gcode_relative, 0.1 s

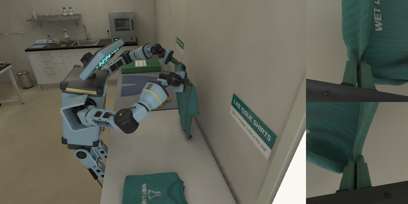R 663 -193 542, 74 48 -48, 19 53 83, 3. L 667 197 545, 75 -48 -45, -29 38 -88, 4. Base. Camera 363 -1228 1042, 6 86 -50, 100 -9 -3

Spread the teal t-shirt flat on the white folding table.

T1 G91 G1 X-14.7 Y-0.7 Z-13.6 A-1.2 B2.0 C-0.9 S4.1
T2 G91 G1 X-14.7 Y0.0 Z-13.8 A1.0 B1.9 C1.0 S3.1
